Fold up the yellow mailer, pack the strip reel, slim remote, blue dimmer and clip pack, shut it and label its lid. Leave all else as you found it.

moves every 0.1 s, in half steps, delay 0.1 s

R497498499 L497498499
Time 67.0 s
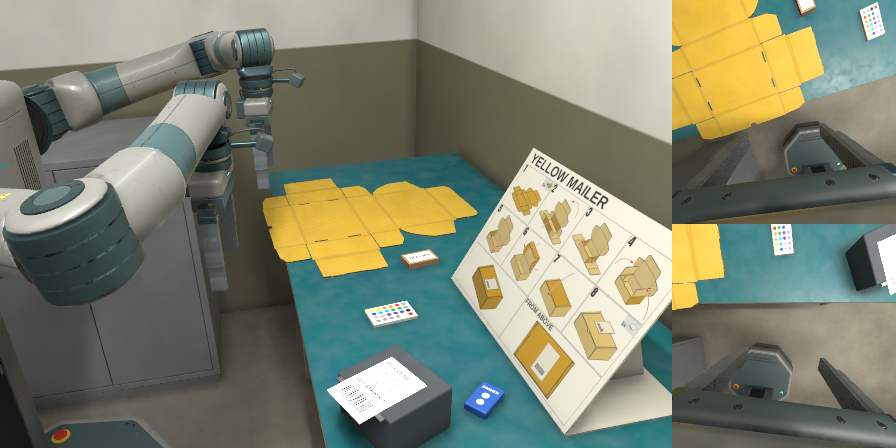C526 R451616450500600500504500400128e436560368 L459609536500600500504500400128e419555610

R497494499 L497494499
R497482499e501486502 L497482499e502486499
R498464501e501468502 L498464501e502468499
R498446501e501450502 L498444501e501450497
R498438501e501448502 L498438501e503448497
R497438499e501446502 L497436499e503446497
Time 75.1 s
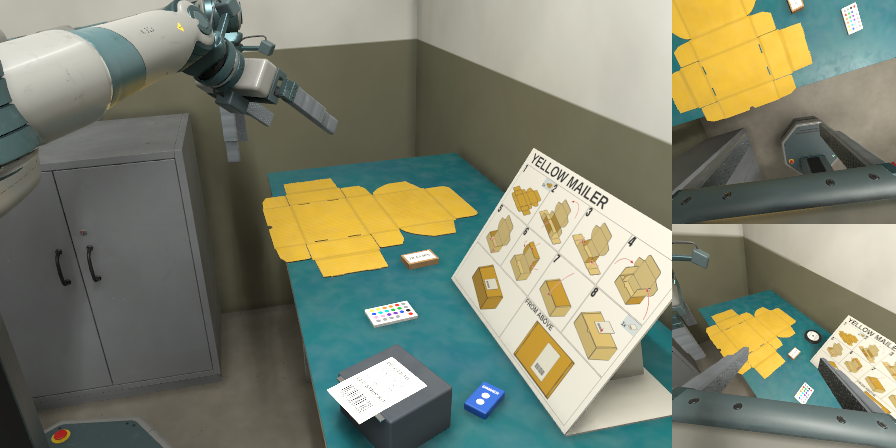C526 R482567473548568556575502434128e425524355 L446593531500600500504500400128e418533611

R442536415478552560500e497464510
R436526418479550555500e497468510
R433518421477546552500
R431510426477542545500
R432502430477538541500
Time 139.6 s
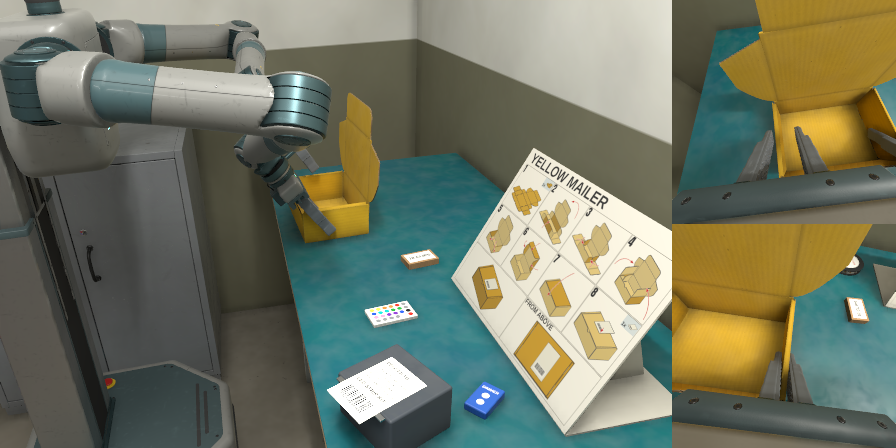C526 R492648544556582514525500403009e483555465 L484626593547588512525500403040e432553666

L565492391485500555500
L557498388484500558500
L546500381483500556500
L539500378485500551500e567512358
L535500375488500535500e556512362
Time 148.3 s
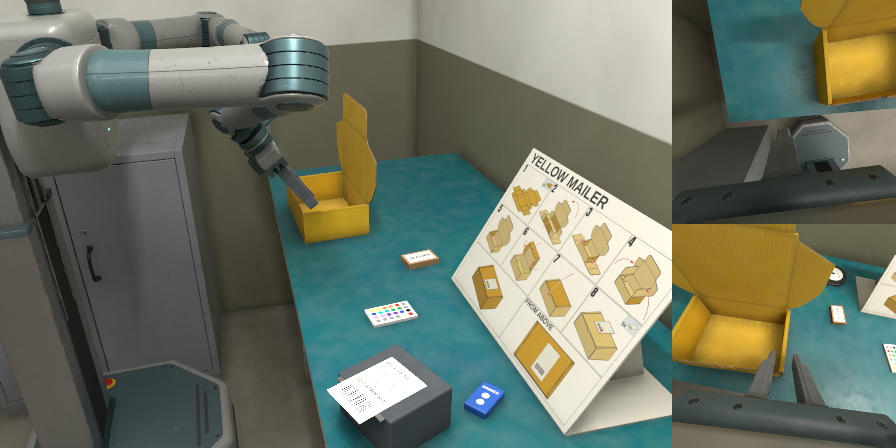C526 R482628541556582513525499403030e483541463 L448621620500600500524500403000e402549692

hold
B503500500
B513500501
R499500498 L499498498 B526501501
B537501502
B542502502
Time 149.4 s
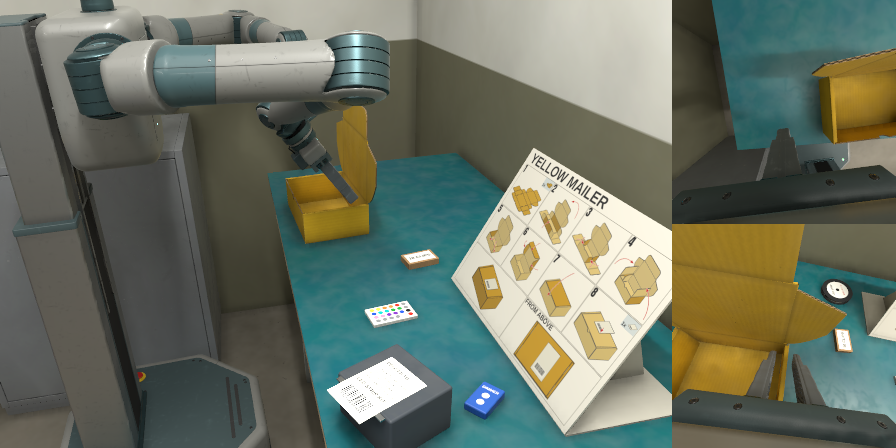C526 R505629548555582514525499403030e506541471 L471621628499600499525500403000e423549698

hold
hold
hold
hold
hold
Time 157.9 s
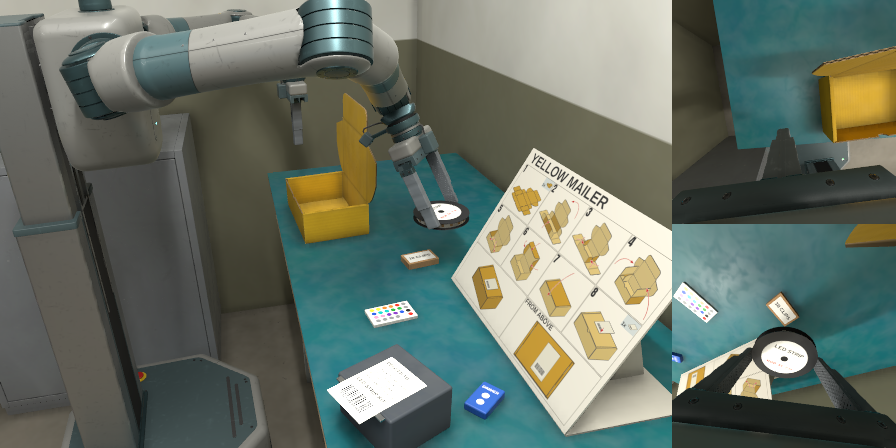C526 R546625509540590482542499591113e496528445 L470621627500600499525499403000e423549698

R365500449501474502500e454516408
R365500451499474503500e452532409
R364502452499474503500
R366502459499474503500
R382500500498474501500
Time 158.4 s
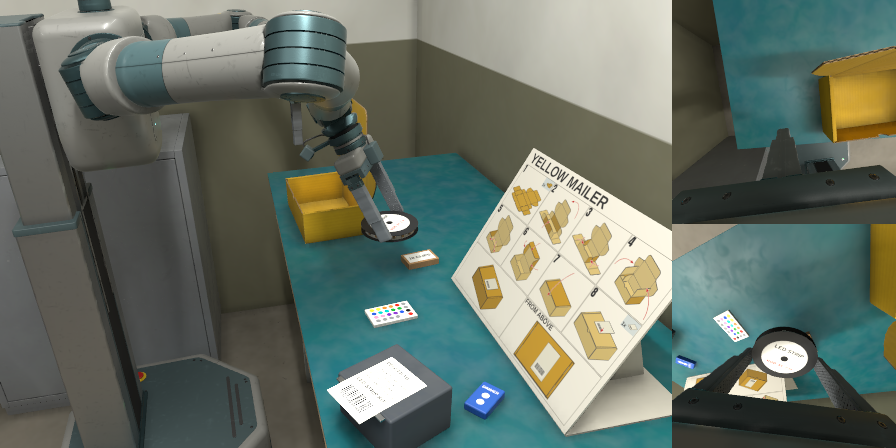C526 R519625499543590490524499597113e486532426 L470621627500600499525500403000e423549698

R401500549498474501500
R428500596498474501500
R451500622499474503500e572494626
R464498634501474502500
R469498636501474502500
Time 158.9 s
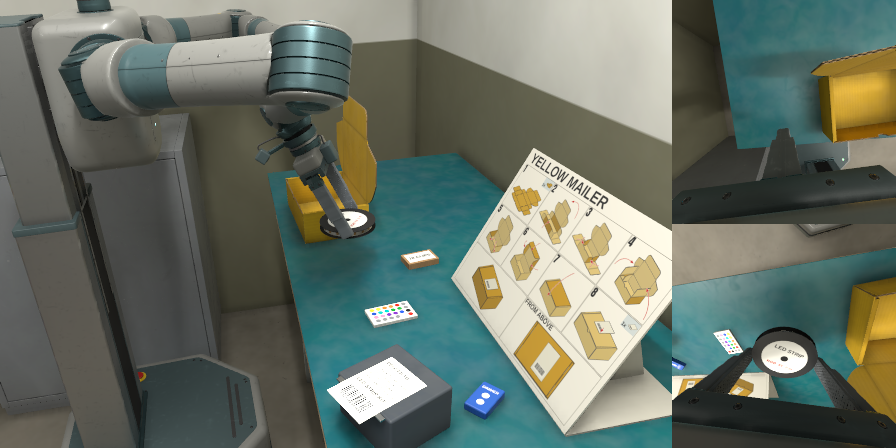C526 R502626512544590497506501600113e496533442 L470621627500600500525500403000e423549698

R469498636502474499500
R469498636502472499500
R467498637502472499500
R470498638502472499500
R470498638502474499500
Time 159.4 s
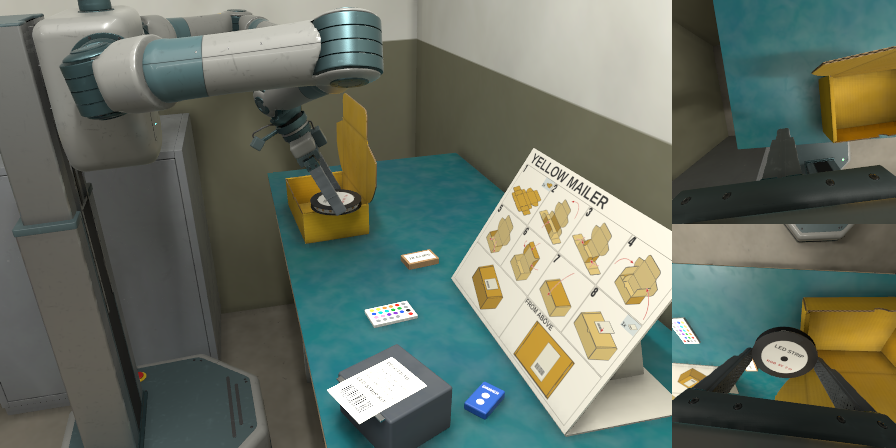C526 R496625541543590505487500599113e505533471 L470621627500600500525500403000e423549698

R471498636502474499500e510498627
R471500636501472502500
R471506631500474500500
R475534613503480501500
R479570585
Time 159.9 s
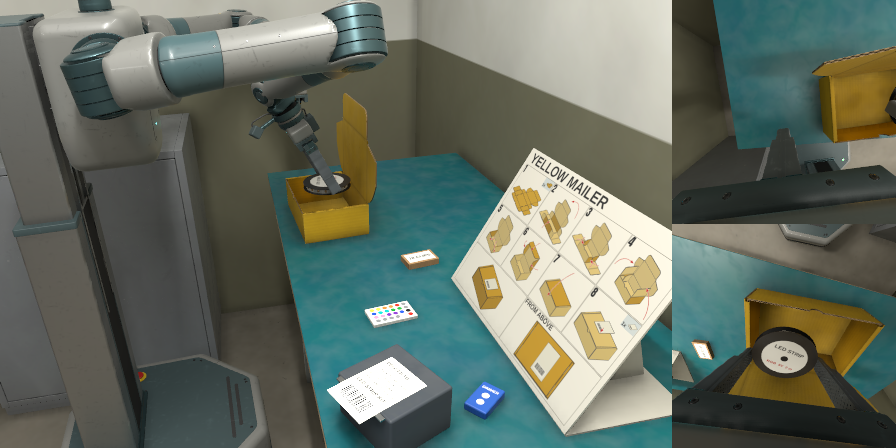C526 R491626569541590513469501595113e506534498 L470621627500600500525500403000e423549698

R487604550
R493622520502498499500
R497604503
R499572496
R499538496
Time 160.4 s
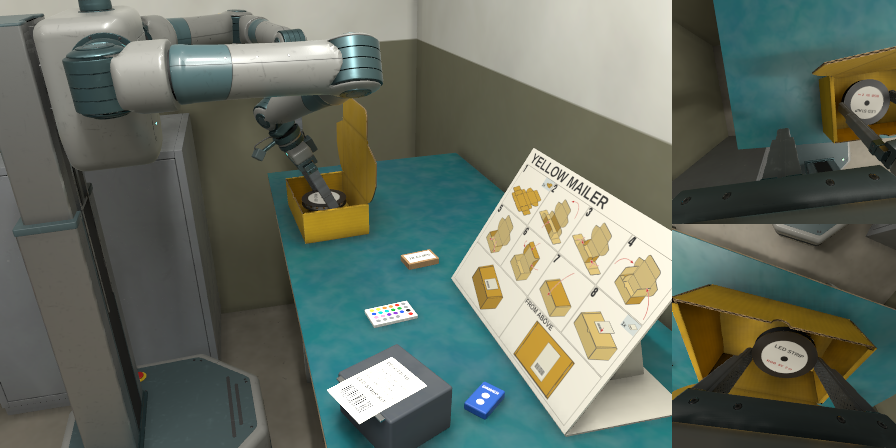C526 R489647578541590515465500594113e506551506 L470621627500600500525500403000e423549698

R499520496
hold
R499504496500500500510
R499500496500500500509
hold
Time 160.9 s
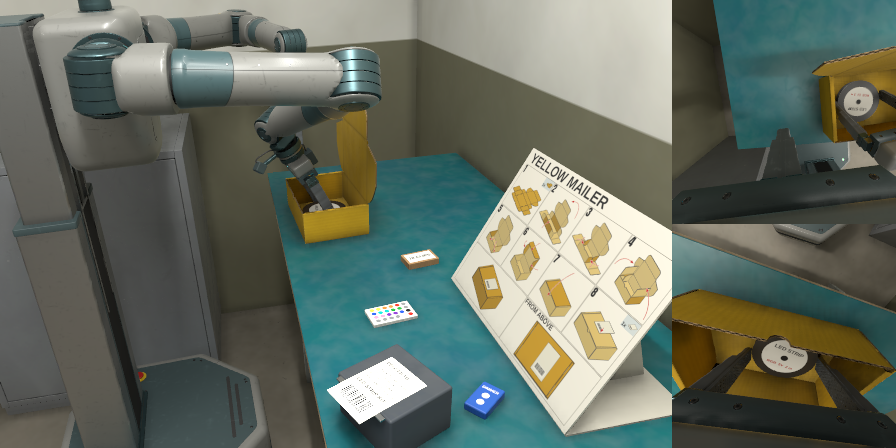C526 R489651578541590515465500594123e506553506 L470621627500600499525500403000e423549698

hold
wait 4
R499454498
R499410498
R500374494
R499372481500506500500
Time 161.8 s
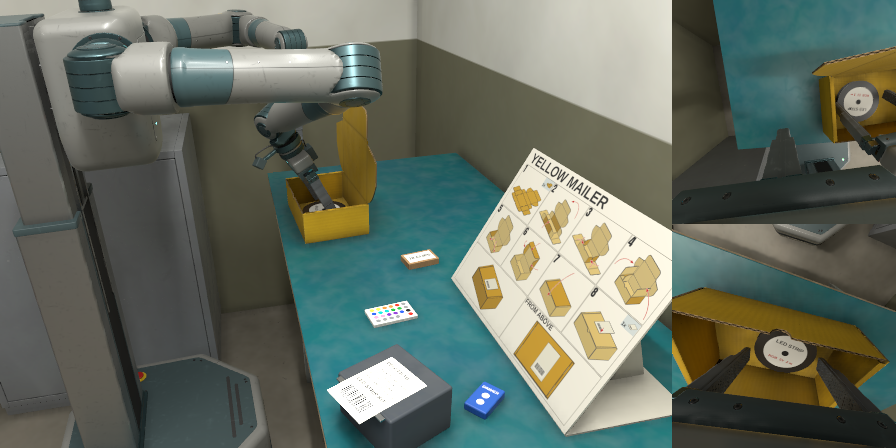C526 R489642578541590515465500594122e506545504 L470621627500600499525500403000e423549698

R501398446500532500500
R502430411500564500500e500458472
R506464382498588501500e502486471
R508484370498600501500e505506462
R509496363500602506500e505514436
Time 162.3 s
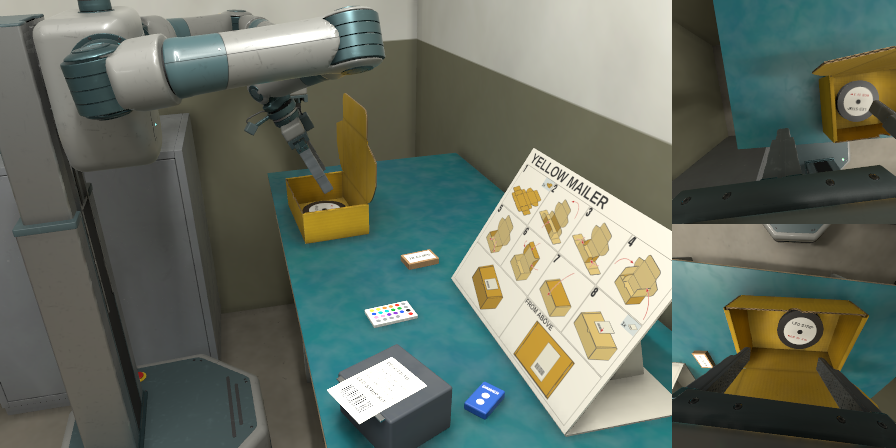C526 R490625564543590501499499600122e506535498 L470621627500600499525500403000e423549698

R507500362502602512460
R508500360506602515460
R508500360508602516460
R512500360512602515500
R518500364514602514500
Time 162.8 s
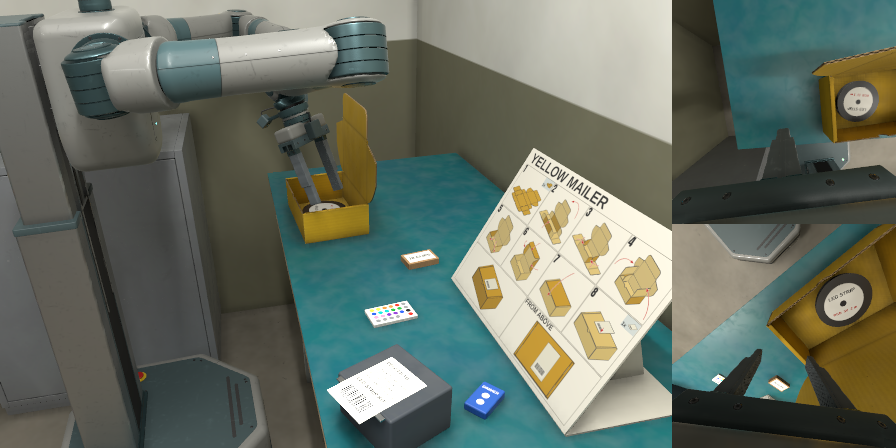C526 R492625536526594478566499575080e506539473 L470621627500600499525499403000e423549698

R530500366515602511500
R540498371516602509500
R549498372517600506500e432506335
R552498375518600502500
R555498376519600499500
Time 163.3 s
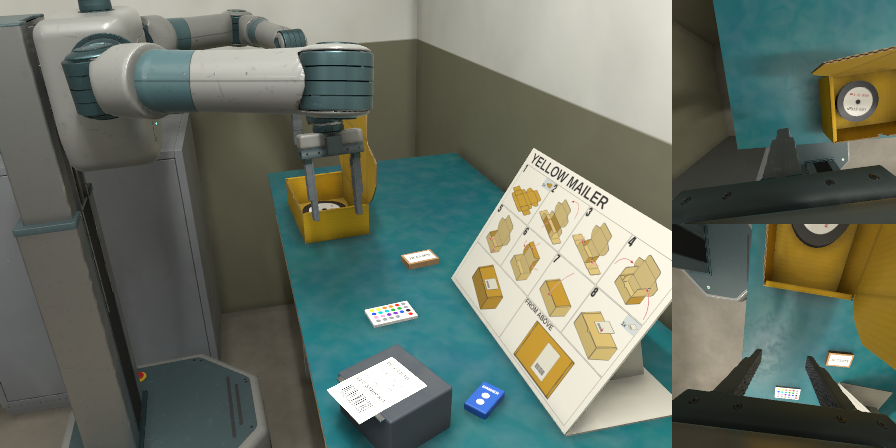C526 R499625509502598479599500511080e494541437 L470621627500600499525500403000e423549698

R556500378518600495500
R555502376519600493500
R554508378516600492500
R551526384516600487500
R548548391512600487500
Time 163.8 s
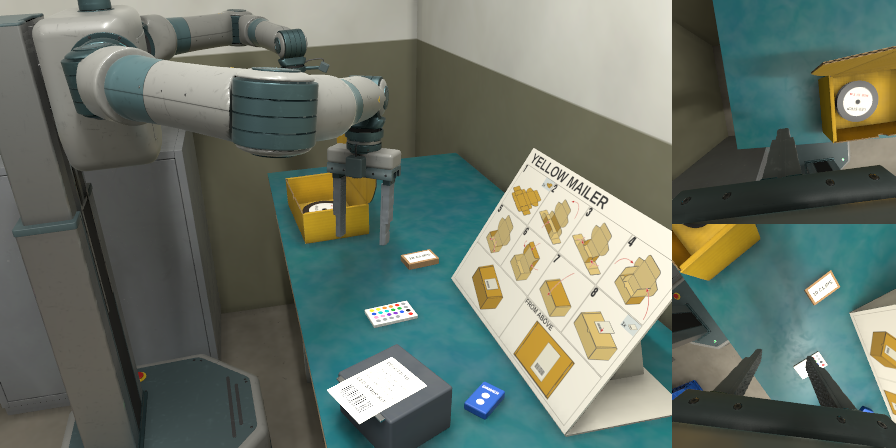C526 R511626484495600494582501442080e474545411 L470621627500600500525500403000e423549698

R545572401506600489500e444524451
R540582414503596492500
R527562442500568496500
R512534470
hold
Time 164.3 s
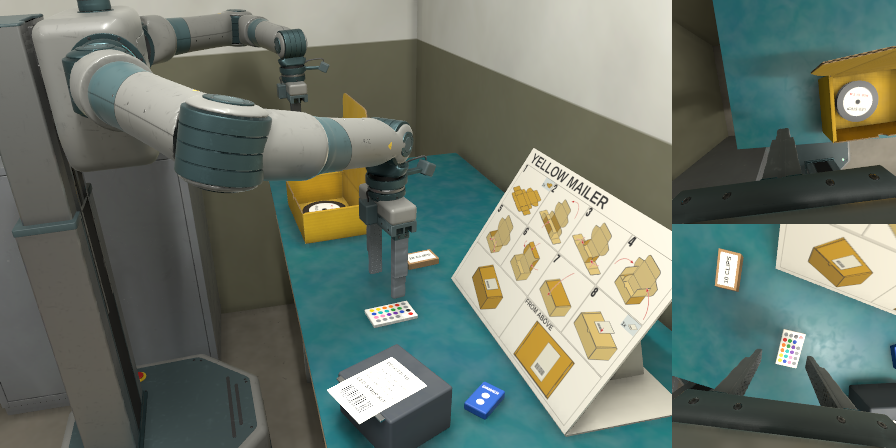C526 R519640466500600501531501405080e465549403 L470621627500600500525500403000e423549698

hold
R496496501500500500500
hold
hold
hold
R498498501
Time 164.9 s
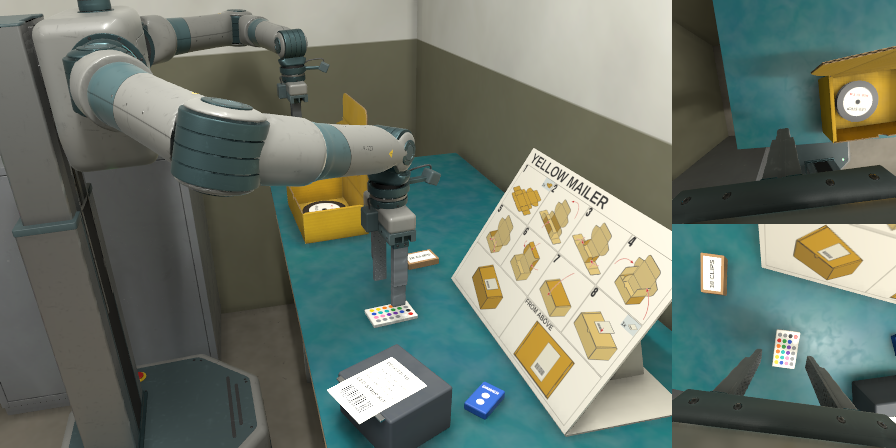C526 R519641465500600500529500404080e465549403 L470621627500600500525500403000e423549698

hold
R500498504
hold
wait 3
R501526497
R502550495
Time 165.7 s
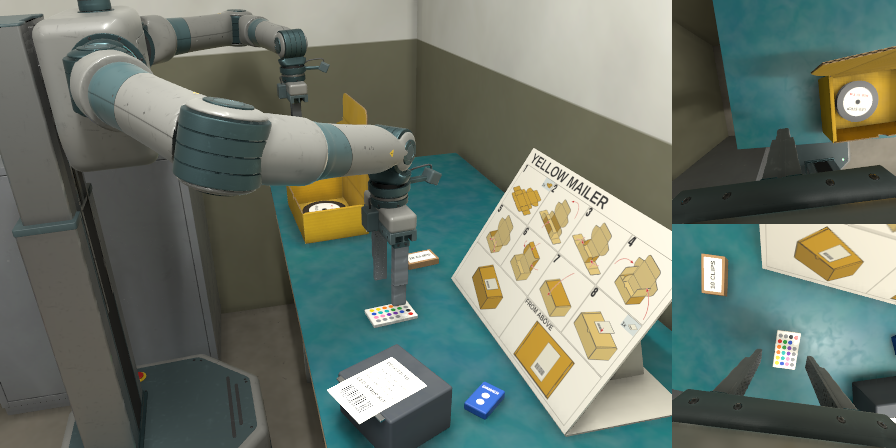C526 R519641466500600500529500404080e466550404 L470621627500600500525500403000e423549698

R502562495
R501554497
R500538500
R497526499
R498514501
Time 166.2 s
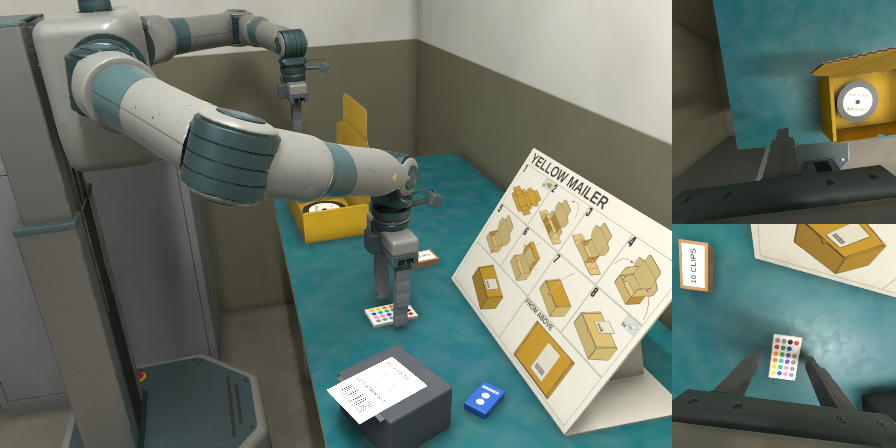C526 R520652465500600500529500404080e467553405 L470621627500600500525500403000e423549698

hold
hold
hold
R498498501499500498460
hold
hold
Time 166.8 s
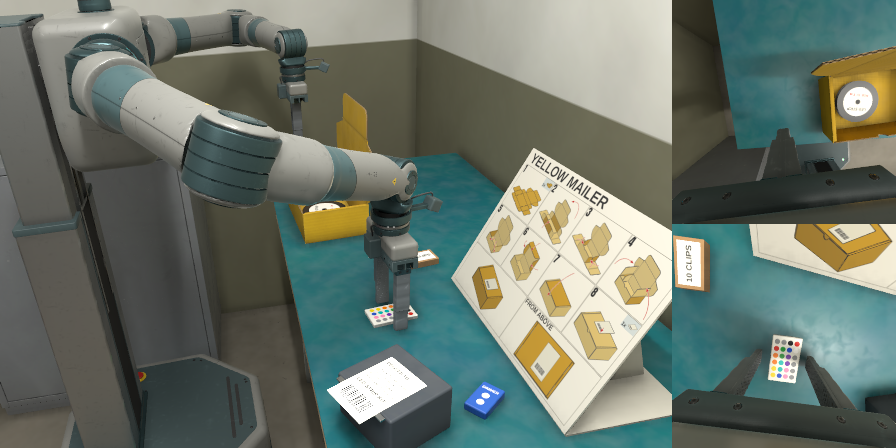C526 R520653465500600500529500404060e467554405 L470621627500600500525500403000e423549698

hold
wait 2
R498488501
R498468501
R498440501e496478495
R498412501e493468492
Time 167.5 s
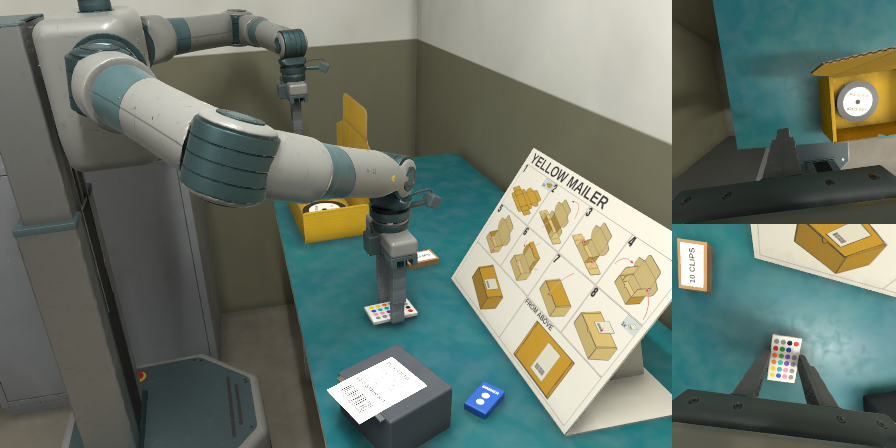C526 R520649465500600500529500404051e467553405 L470621627500600500525500403000e423549698

R498412501e493468492
R498438501
hold
hold
hold
